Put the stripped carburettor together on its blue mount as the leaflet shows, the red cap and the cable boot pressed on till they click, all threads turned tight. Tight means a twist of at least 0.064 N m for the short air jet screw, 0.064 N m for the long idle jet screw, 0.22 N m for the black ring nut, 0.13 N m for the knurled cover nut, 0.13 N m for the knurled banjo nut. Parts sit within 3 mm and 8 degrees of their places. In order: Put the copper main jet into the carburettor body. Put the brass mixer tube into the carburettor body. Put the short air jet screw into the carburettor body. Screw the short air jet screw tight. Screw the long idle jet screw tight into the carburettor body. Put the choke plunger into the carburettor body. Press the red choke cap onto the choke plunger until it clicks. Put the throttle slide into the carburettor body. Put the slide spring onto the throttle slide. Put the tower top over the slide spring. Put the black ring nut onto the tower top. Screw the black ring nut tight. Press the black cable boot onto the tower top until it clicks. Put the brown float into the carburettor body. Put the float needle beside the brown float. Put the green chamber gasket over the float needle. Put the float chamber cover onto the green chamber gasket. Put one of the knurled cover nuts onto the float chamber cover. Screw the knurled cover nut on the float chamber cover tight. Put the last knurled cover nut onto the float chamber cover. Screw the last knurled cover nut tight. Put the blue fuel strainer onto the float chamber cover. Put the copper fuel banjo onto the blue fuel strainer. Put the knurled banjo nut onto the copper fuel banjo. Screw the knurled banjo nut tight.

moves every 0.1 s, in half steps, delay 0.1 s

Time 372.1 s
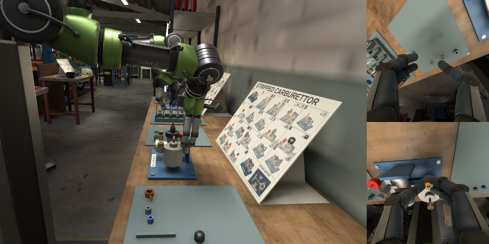C517 R505561396489599498492497400007t500486644i512509645m488512646e429488353 L487549468514597519443524421040t500529646i512472646m488472646e404489458

R500498500494574498500i500497499
hold
R498498500500512498500
Rm500487495
hold
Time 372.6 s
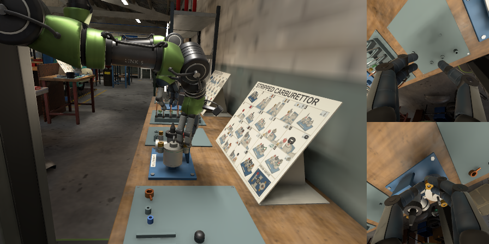C517 R506561396490599499460495408007t500487644i512508645m488512646e424489352 L488549468514597519443524421040t500529646i512472646m488472646e404489458

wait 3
R496498500
hold
hold
Rt500505499i500499500m500493498
Rt500500499i500499500m500499500
Rt500499500i500502500m500501500
Rt500497500i500503500m500502500
Rt500498500m500502499
hold
R494498500502478500500t500501500i500502500
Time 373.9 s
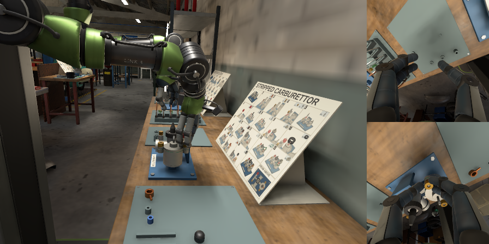C517 R506561396490599499460495408012t500483644i512510645m488515646e424489352 L488549468514597519443524421040t500529646i512472646m488472646e404489458

R492496500506440500500t500502500
R492496500508408500500
R494496500512394501500
R496498498512390503500
R496498498512388503500t500502499
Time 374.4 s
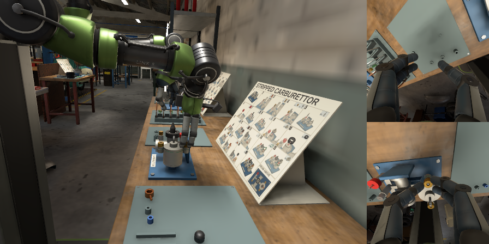C517 R504561396490600499524501403013t500484644i512514645m488516646e433487354 L488549468514597519443524421040t500529646i512472646m488472646e404489458

R498498498512388503500
R498498498512388503500i500497499
R498498498510410499500
R496500498505446490500i500495498
R494502498503480486500t500497502i500502501m500496501
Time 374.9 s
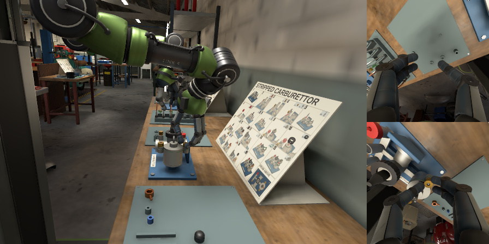C517 R504561395492600500584506446013t500485644i512514645m488516646e444484359 L488549468514597519443523421040t500529646i512472646m488472646e404489458

R494500498501496490500
R496500498t500497501m500495500
Rm500494499
Rm500494500
Rm500495500
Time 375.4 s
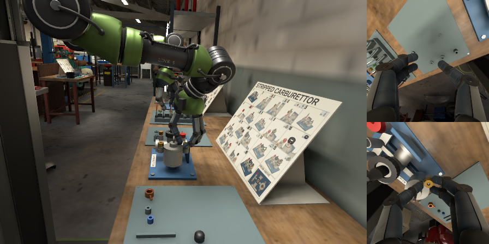C517 R504561395497600500585503448013t500482645i512516647m488509647e442485358 L487549468514597519443524421040t500529646i512472646m488472646e404489458

Rm500495500
Rt500507498i500494498m500496497
Rt500514495i500489496m500491495
Rt500518492i500485494m500488493
Rt500512495i500488496m500492497
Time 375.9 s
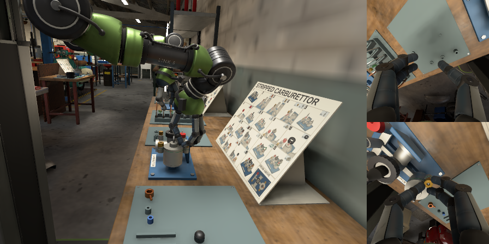C517 R504561395497600500585503447003t500487643i512514646m488500643e442485358 L487549468514597519443524421040t500529646i512472646m488472646e404489458

Ri500486495m500497499
R500498500500518500500t500513495i500484494m500501502
R500500500498548500500t500511495i500485494m500503502
R500500502498574500500t500509496i500486495m500505502
R500500502496588500500t500511495i500485494m500503501
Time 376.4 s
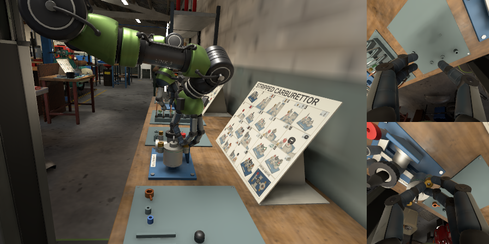C517 R504561395496600499570502429002t500488643i512514646m488498643e438486356 L487549468514597519443524421040t500529646i512472646m488472646e404489458

R502500502498592500500t500513494i500484493m500499500
R502500500498594498500t500514493m500498499
R502502500498594498500t500514494m500497499
R502502500496594498500
R502500500498576498500
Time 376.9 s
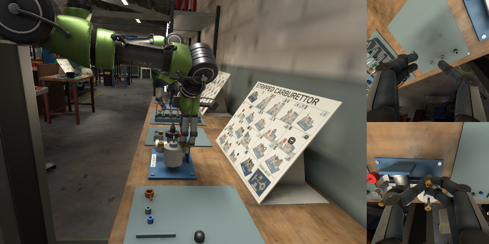C517 R504561396496600499505500400001t500488643i512514646m488498643e427488353 L487549468514597519443524421040t500529646i512472646m488472646e404489458

R500500498500546498500i500484493m500500501
hold
hold
Ri500483492m500502501
R498504496498500500500
hold
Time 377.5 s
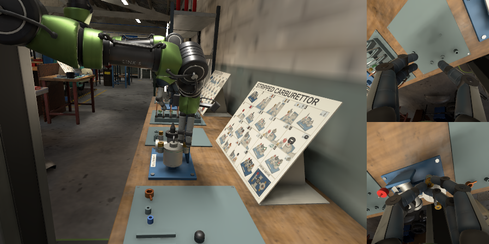C517 R505560397497600500485500401000t500490643i512514646m488497643e423489352 L487549468514597519443524421040t500529646i512472646m488472646e404489458

hold
Rt500506498i500491497m500501501
Rt500499500i500499500m500499500
Rt500499500i500501500m500502500
Rt500498500i500503500m500504501
Rt500498500i500504500m500505501
Rt500498500
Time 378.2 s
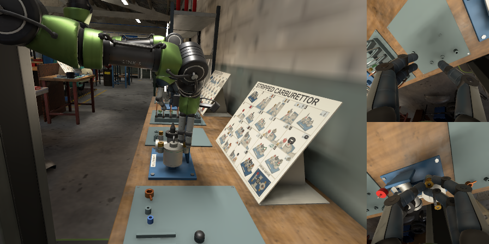C517 R505561396497600500485499401004t500486643i512517646m488497642e424489352 L487549468514597519443524421040t500529646i512472646m488472646e404489458

Ri500501500m500506502
Ri500498500m500507503
Rt500502500m500508503
Rm500509503
R498500496502476504500m500510504
R498498494503436512500m500510504
R500498494505400514500t500501499i500499499m500510504
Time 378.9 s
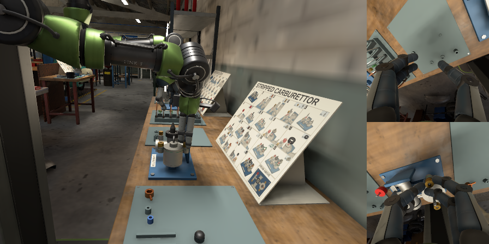C517 R504561396494600500500500400005t500486644i512517647m488501642e427488353 L487549468514597519443524421040t500529646i512472646m488472646e404489458

R500498494507380510500t500502499m500509504
R500498494512376505500
R500498494514376503500m500508504
R500500496510398499500m500507504
R496502498507440490500t500503499
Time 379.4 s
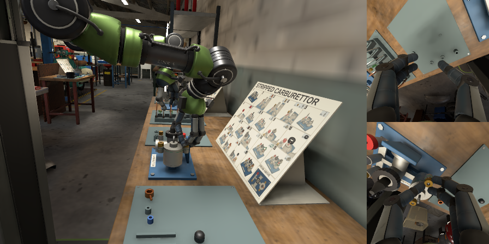C517 R504561395491600499579507439009t500486643i512516646m488508646e444484358 L488549468514597519443524421040t500529646i512472646m488472646e404489458

R494502498503476488500t500495502i500497501m500504502
Rm500502501
Ri500496501m500501500
Rt500502500i500498499m500496499
Rt500511496i500493496m500490496
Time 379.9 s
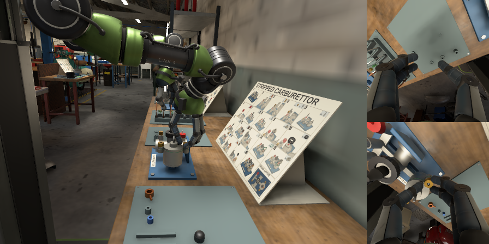C517 R504561395496600500585503447013t500482645i512514647m488510647e442485358 L487549468514597519443524421040t500529646i512472646m488472646e404489458

Rt500517493i500488494m500486494
Rt500513494m500490495
Rt500509496i500490496m500495498
R498498500500516498500i500489496m500501501
R500500500498548498500i500488496m500504503
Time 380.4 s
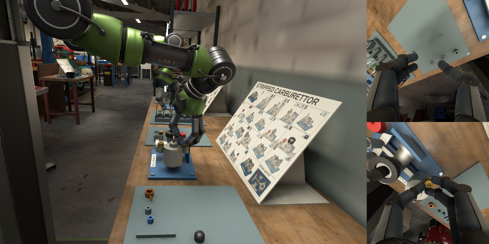C517 R504561395496600500584503445003t500487643i512514646m488500642e442485358 L487549468514597519443524421040t500529646i512472646m488472646e404489458

R500500500498574500500
R500500500498588500500t500510497i500488496m500503502
R500500500498592500500t500511495i500487494m500500501
R500500500496594500500t500513494i500485494m500498499
R500500502496594498500t500515493m500496498
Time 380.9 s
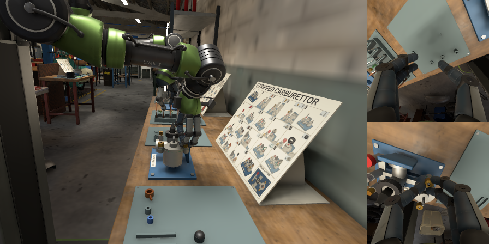C517 R504561396496600499533501406003t500487643i512513646m488502644e432487354 L487549468514597519443524421040t500529646i512472646m488472646e404489458

R500502500496592498500t500514494
R500502500498576498500m500494497
R500502498500544498500
R500502498500518498500
hold
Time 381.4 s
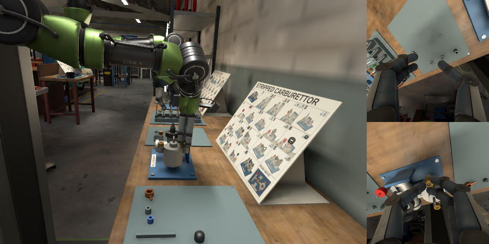C517 R504561396496600500486499401003t500488643i512513646m488503645e424489352 L487549468514597519443524421040t500529646i512472646m488472646e404489458

hold
hold
R498500496t500507498i500493498m500497499
R498498496t500499500i500499500m500500501
Rt500499500i500501500m500502500
Rt500498500i500502500m500503500
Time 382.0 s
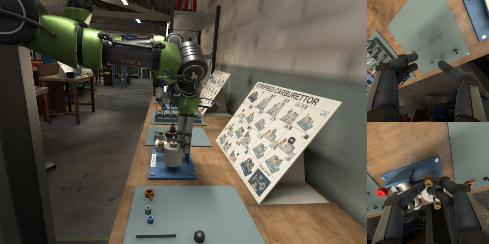C517 R504561396496600500485499401006t500486644i512515647m488504645e423489351 L487549468514597519443524421040t500529646i512472646m488472646e404489458

Rt500497499i500503499m500504499
Rt500495500i500504499m500511500
Rt500493501i500504500m500516501
Rt500495502m500516502
Rt500499502m500507502
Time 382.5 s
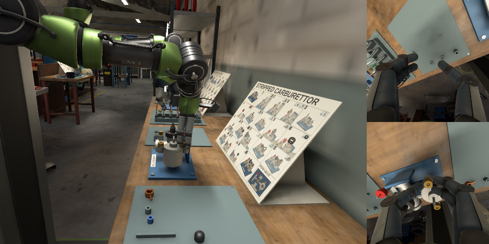C517 R505561396497600500485499401023t500479644i512519646m488519645e423489351 L488549468514597519443524421040t500529646i512472646m488472646e404489458

R496490492500502500500m500501501
R491472480500508500500
R484470451500518500500
R472484414500530498500
R464504384500542498500i500499500m500499500
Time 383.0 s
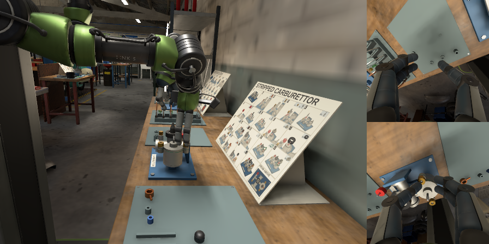C517 R503557388497600500475499403023t500480646i512520646m488520646e417489349 L488549468514597519443523421040t500529646i512472646m488472646e404489458

R457518368498548498500
R455526361498550498500
R455530360498550498500
R457532362498550498500
R459532370496548498500
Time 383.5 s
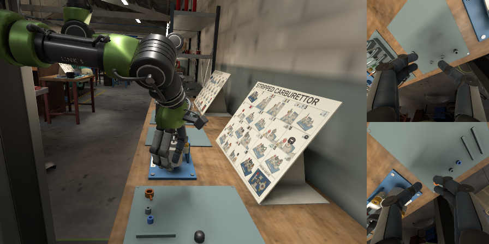C517 R493562357499600502440501420022t500480646i512519646m488519646e400488350 L487549468514597519443524421040t500529646i512472646m488472646e404489458

R462538390496542498500
R462548420496534498500
R468554454496522500500
R477552487496512500500
R486540505
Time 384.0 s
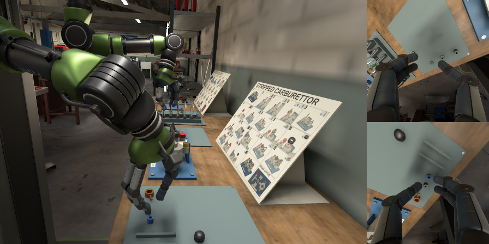C517 R486573341500600501423500436022t500480646i512519646m488519646e396487355 L487549468514597519443524421040t500529646i512472646m488472646e405489458

R492522508
hold
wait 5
R500500500
hold
hold
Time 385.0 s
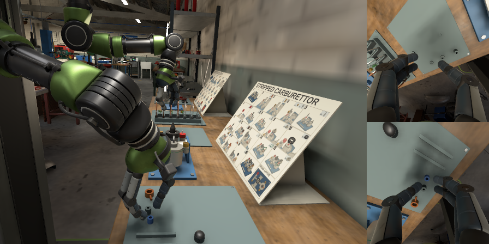C517 R486576341500600500423500437022t500480646i512519646m488519646e396487355 L487549468514597519443524421040t500529646i512472646m488472646e405489458

hold
R500508502
R502518504
R500524504
R500524502
R498518500
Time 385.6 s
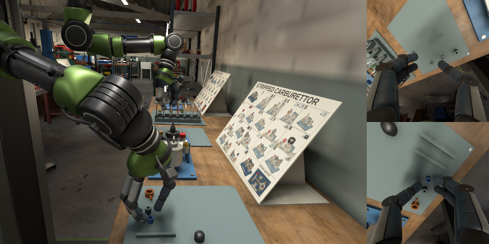C517 R486579342500600500423500437022t500480646i512519646m488519646e398487354 L487549468514597519443524421040t500529646i512472646m488472646e405489458

R500510500
R498504500
hold
hold
Rt500504500i500496500m500496500
Rt500505500
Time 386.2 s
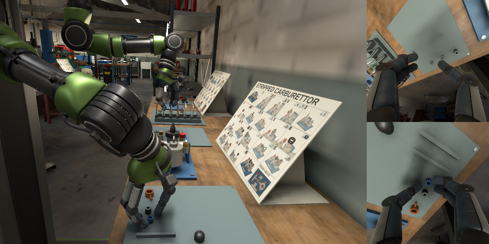C517 R486581342500600500423500437022t500480646i512518646m488519646e398487354 L487549468514597519443524421040t500529646i512472646m488472646e405489458

Rt500505500i500495500m500495500
Rt500505500i500495500m500495500
Rt500505500i500495500m500495500
Rt500505500i500495500m500495500
Rt500501500i500499500m500495500
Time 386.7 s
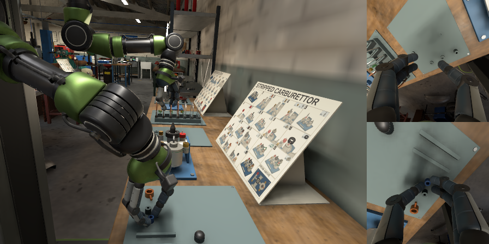C517 R486581342500600500423500437008t500487646i512512647m488512646e398487354 L488549468514597519443524421040t500529646i512472646m488472646e405489458

Rm500495500
Ri500500499m500495500
Rt500502499i500498499m500500499
Rt500506498i500495499m500499499
Rt500507497i500494498m500498498
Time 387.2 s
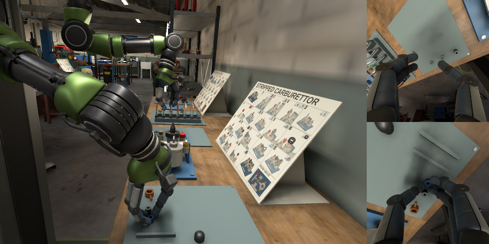C517 R486581342500600500423500437005t500488646i512512647m488507646e398487354 L487549468514597519443524421040t500529646i512472646m488472646e405489458

R498498500m500498499
R498490500t500504499i500494498
R498482500
R498472500
R500468500
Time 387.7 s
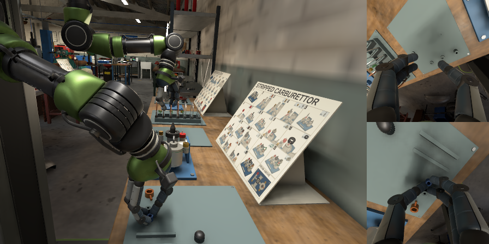C517 R486579342500600500423500437001t500490645i512512647m488505645e397487355 L488549468514597519443524421040t500529646i512472646m488472646e405489458

R498476500
hold
hold
hold
R500490508500494500500
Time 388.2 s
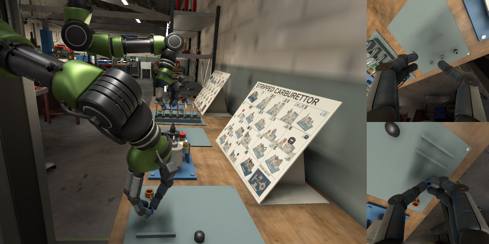C517 R486575342500600500423500437001t500490645i512512647m488505645e396487355 L487549468514597519443524421040t500529646i512472646m488472646e405489458

R503478520500488500500
R508460546498470500500
R510448575498452502500
R515442601496436502500
R518440619496424502500
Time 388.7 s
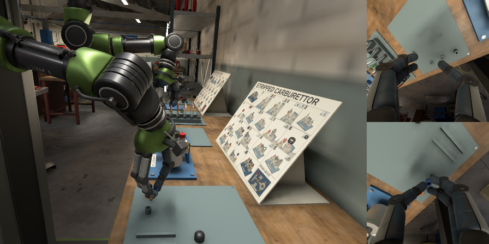C517 R488567354500600497442498418001t500490645i512512647m488505645e396487351 L487549468514597519443524421040t500529646i512472646m488472646e405489458

R521438631494418500500
R521438633496414500500i500493497
R519442629496418500500
R518448621496422498500
R515462603498434498500
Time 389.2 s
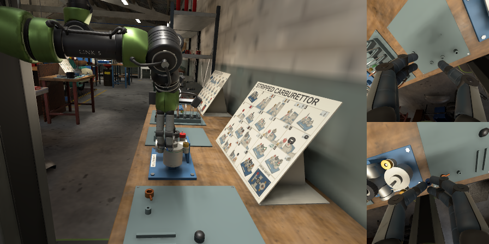C517 R493554383504600493503492400001t500490645i512512647m488505645e408489347 L488549468514597519443524421040t500529646i512472646m488472646e405489458

R512476581500448500500
R507492552500468500500
R503502526500482500500
R499504510t500502499i500494498
R498502502502498500500t500501500i500495499m500501501
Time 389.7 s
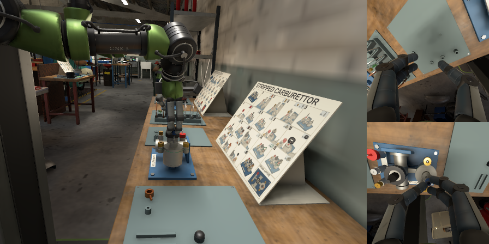C517 R495552395506600493528491404001t500490645i512512647m488505645e416489349 L488549468514597519443524421040t500529646i512472646m488472646e404489458

hold
Rt500502499i500495498
hold
hold
R498502498
R498504498
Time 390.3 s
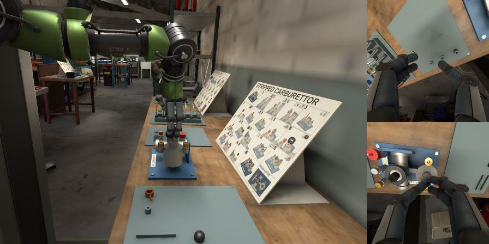C517 R494552395506600493528492404003t500489646i512511647m488506646e416489349 L487549468514597519443524421040t500529646i512472646m488472646e404489458

R498508498
R498510500
hold
hold
hold
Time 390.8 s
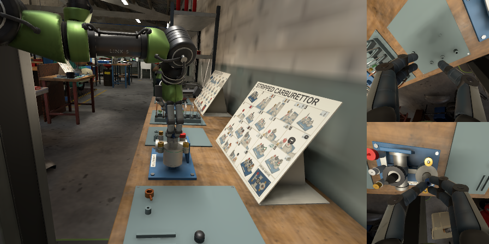C517 R494553395506600493528492404003t500489645i512511647m488506646e416489349 L487549468514597519443524421040t500529646i512472646m488472646e404489458

R498508498
R498516498
R498520500
R498518500t500502499i500497499
R498512500t500501500i500499500
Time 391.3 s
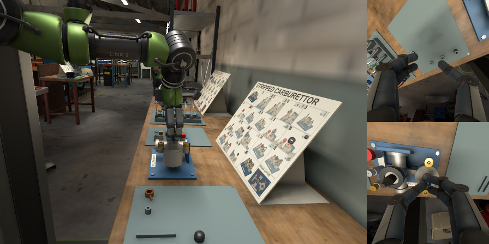C517 R494557395506600493528492404003t500489645i512511647m488506646e417489349 L487549468514597519443524421040t500529646i512472646m488472646e404489458

Rt500499500i500501500m500501500
Rt500498500i500502500m500503500
Rt500496500i500503500m500504500
Rt500495500i500504500m500505500
Rt500495500i500505500m500508501
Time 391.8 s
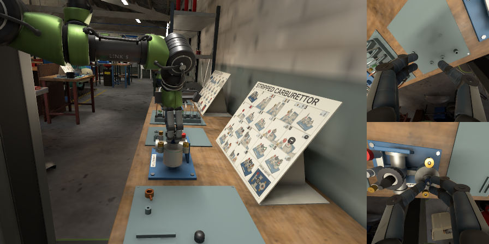C517 R494557395506600493528492404010t500485646i512515647m488510646e417489349 L487549468514597519443524421040t500529646i512472646m488472646e404489458

Ri500503500m500507501
hold
Rm500503500
hold
hold
R497486490
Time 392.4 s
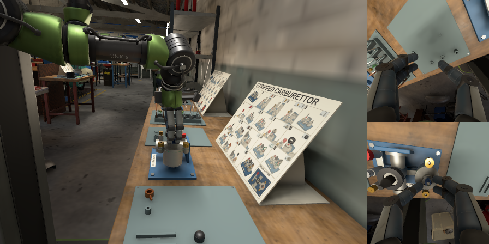C517 R494557395506600493528492404019t500482646i512518647m488517647e417489349 L487549468514597519443524421040t500529646i512472646m488472646e404489458

R493478478502498502500t500496500i500503500m500504500
R485484443504498504500t500494500i500505500m500506500
R477504411506498504500
R472526386506498506500
R470542380506496506500
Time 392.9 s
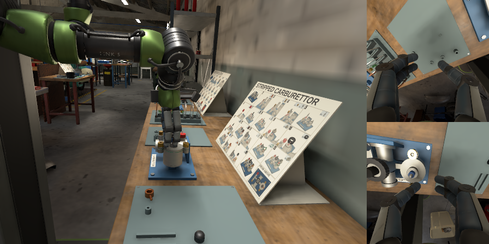C517 R491557380503600497529496404029t500476646i512522647m488523647e411489348 L487549468514597519443524421040t500529646i512472646m488472646e404489458

R471554396506496506500
R472560420
R473562451502498502500
R473560475
R474550491
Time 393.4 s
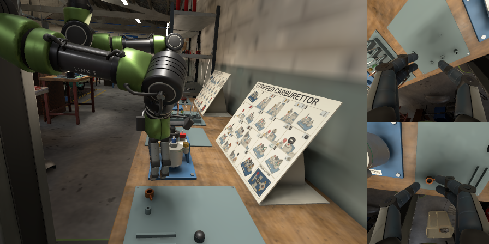C517 R485570364500600501531501405030t500476646i512523647m488523647e408489349 L488549468514597519443524421040t500529646i512472646m488472646e404489458

R478538495
R486522497
hold
hold
R498500500
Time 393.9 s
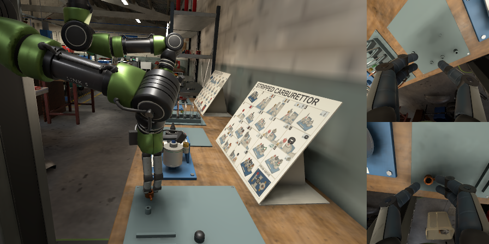C517 R483575363500600500531500405030t500476646i512523647m488523647e408489349 L488549468514597519443524421040t500529646i512472646m488472646e404489458

hold
R498502500
R498512500
R498524500
R498528500
R498524500
R498514500
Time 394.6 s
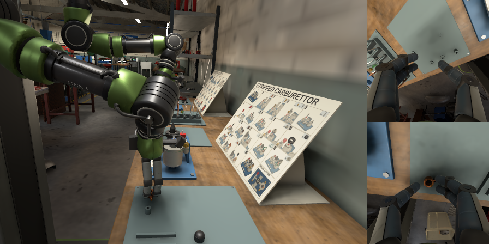C517 R483580363500600500531500405030t500476646i512523647m488523647e409489349 L487549468514597519443524421040t500529646i512472646m488472646e404489458

hold
hold
R498500500t500505500i500495500m500496500
Ri500494500m500495500
Rt500506500i500494500m500495500
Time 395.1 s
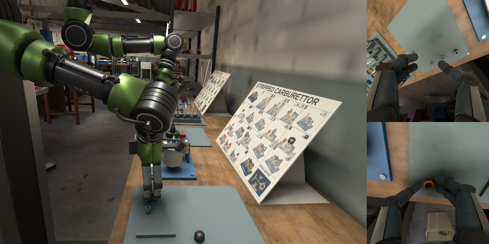C517 R483581363500600500531500405024t500479646i512519647m488520647e410489349 L487549468514597519443524421040t500529646i512472646m488472646e404489458

Rt500506500i500494500m500495500
Rt500506500i500494500m500495500
Rt500503500i500494500m500495500
Rt500500499i500499499m500495500
Rt500504498i500496498m500498499
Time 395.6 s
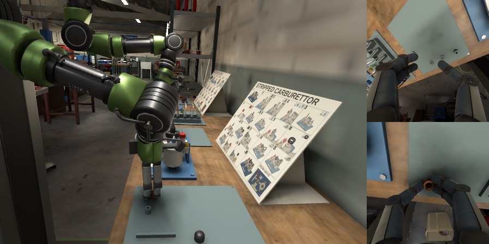C517 R483581363500600500531500405015t500483646i512515648m488515647e410489349 L487549468514597519443524421040t500529646i512472646m488472646e404489458

Rt500509497i500494497m500497498
Rt500512496i500492497m500495497
R498498500
R498490500t500509497m500494498
R498482500
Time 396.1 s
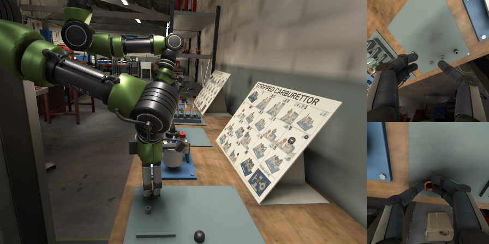C517 R483581363500600500531500405012t500485645i512515647m488515646e409489349 L488549468514597519443524421040t500529646i512472646m488472646e404489458

R500472500
R500468500
R500476500
hold
hold
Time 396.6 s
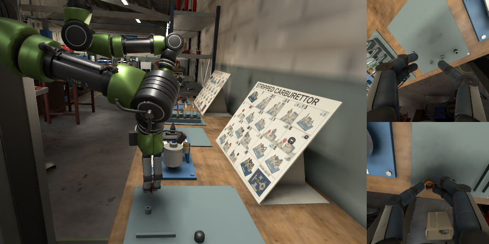C517 R483575363500600500531500405012t500485645i512515647m488515646e408489349 L487549468514597519443524421040t500529646i512472646m488472646e404489458

hold
R500486506500502500500
R503472516
R512450539498508500500
R523432559498512500500
R534416582500516500500
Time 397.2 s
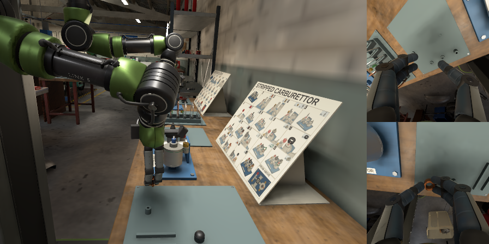C517 R484570368500600499528499404012t500485645i512515647m488515646e407489348 L487549468514597519443524421040t500529646i512472646m488472646e404489458

R539412594500518500500
R541416600500520500500
R539426598500520498500
R532452582500518498500
R523478561500512500500
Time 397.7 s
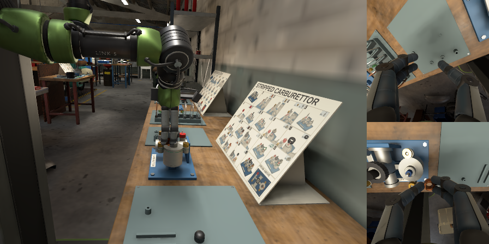C517 R493551389500600498514498401012t500485645i512515647m488515646e414489348 L488549468514597519443524421040t500529646i512472646m488472646e404489458

R512500537500508500500
R507508516
R500510504
hold
hold
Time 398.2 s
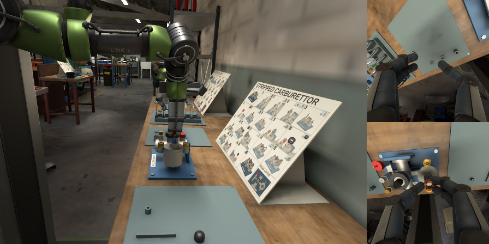C517 R496552396500600497509497400012t500485645i512515647m488515646e416489349 L487549468514597519443524421040t500529646i512472646m488472646e404489458

hold
R498500500
R498504500
R498510500
R498514500
R498516500
